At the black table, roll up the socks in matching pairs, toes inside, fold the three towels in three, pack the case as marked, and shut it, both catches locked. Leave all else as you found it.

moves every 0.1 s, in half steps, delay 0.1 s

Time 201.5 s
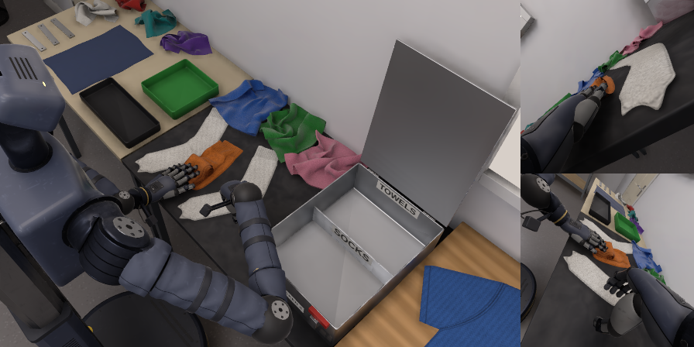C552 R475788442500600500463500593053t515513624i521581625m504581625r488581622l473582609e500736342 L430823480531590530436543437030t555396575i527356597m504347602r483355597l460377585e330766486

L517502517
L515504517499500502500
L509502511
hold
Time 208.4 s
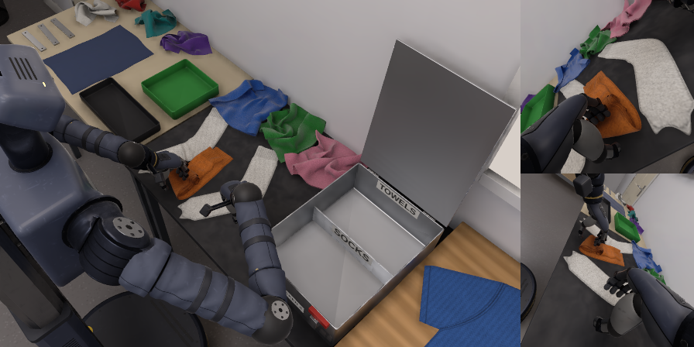C552 R475788442500600500463500593053t515513624i521581625m504581625r488581622l473582609e500736342 L426807481497600497425496434050t515486624i521420625m504420625r488420622l472418609e336756501

L461506468e476496496
L460506470i500501501
L463504472m501501501
L475504480
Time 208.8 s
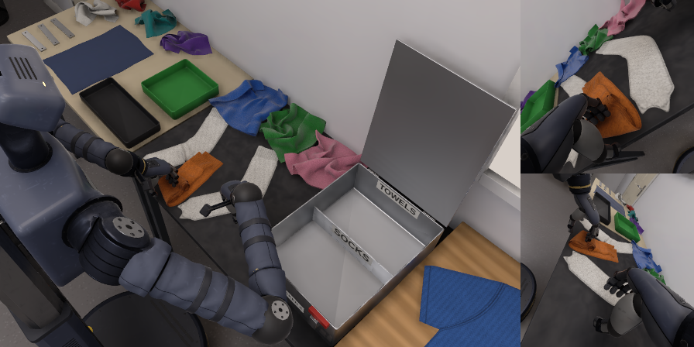C552 R475788442500600500463500593053t515513624i521581625m504581625r488581622l473582609e500736342 L419807475497600497425496434050t515486624i521420626m504420625r487420622l472418609e331756499

Li500502500r501500500
hold
Lm500501500
hold
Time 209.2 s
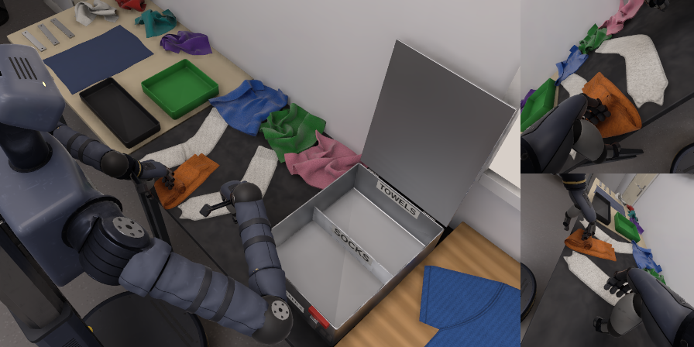C552 R475788442500600500463500593053t515513624i521581625m504581625r488581622l473582609e500736342 L417807473497600497425496434050t515486624i521420626m504421626r488420622l472418609e329756498

L492506494
L487508491501500498500i500502499
L484510489510500490500m499501500
L482512487517500483500
